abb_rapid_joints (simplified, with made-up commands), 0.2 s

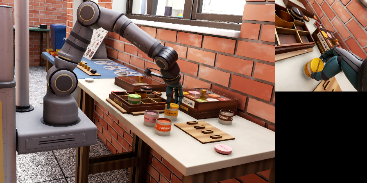R joints 5 16 -39 106 54 58 -95, 442 -186 859, 0 0 -100, 91 42 0, 44, tips 13 9 105, 18 66 105, 3 65 105. Torso joints 400. Base. Camera -203 -1074 1175, 47 85 -25, 88 -46 9
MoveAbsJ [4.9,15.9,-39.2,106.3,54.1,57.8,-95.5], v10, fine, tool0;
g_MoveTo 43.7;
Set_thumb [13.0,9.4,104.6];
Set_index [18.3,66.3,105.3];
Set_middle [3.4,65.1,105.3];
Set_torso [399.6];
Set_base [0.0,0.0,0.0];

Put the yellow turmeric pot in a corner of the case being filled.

MoveAbsJ [4.6,13.8,-39.3,102.6,50.1,63.5,-93.8], v100, fine, tool0;
g_MoveTo 28.7;
Set_thumb [14.8,38.6,98.5];
Set_index [16.8,47.4,101.4];
Set_middle [4.0,55.3,102.2];
Set_base [0.0,-0.1,0.0];
